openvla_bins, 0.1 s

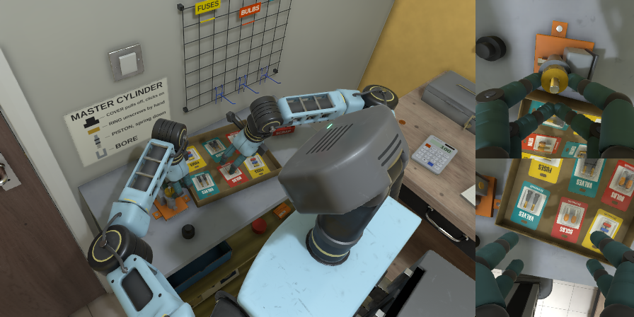R 3 -4 1019, -29 45 84, 66 -55 52, 78, tips 18 -47 131, 19 47 131, -19 47 131, -19 -47 131. L -181 82 1019, -8 64 77, -71 -57 41, 23, tips 19 19 130, 19 -20 131, -19 -6 126, -19 6 126. Base. Camera 933, 8 -64 -76

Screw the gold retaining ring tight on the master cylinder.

128 128 128 128 128 128 178 128 128 128 128 128 128 128 128 128 128 128 128 129 129 127 127 142 144 17 128 128 128 128 128 128 128 128 128 128 128 128 128 128 128
